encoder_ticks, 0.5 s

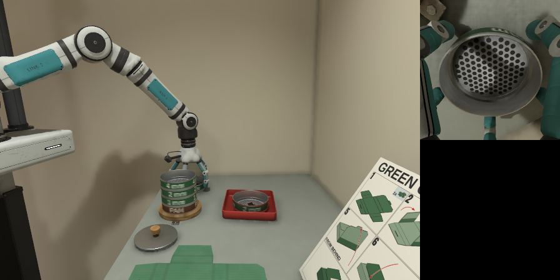R joints -51 58 79 0 43 -45, 453 488 854, 0 0 -100, -11 99 0, 129, tips 0 -72 147, 69 -22 147, 43 59 147, -43 59 147, -69 -22 146. Torso joints 754. Base. Camera 882 -399 1240, -35 91 -21, 94 34 -4
1467,2705,2949,2050,2537,1535,129,0,-72,147,69,-22,147,43,59,147,-43,59,147,-69,-22,146,754,0,0,2048

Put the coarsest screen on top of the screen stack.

1468,2710,2950,2049,2530,1534,101,0,-64,147,51,-16,147,32,44,146,-32,44,146,-51,-17,146,754,0,0,2048
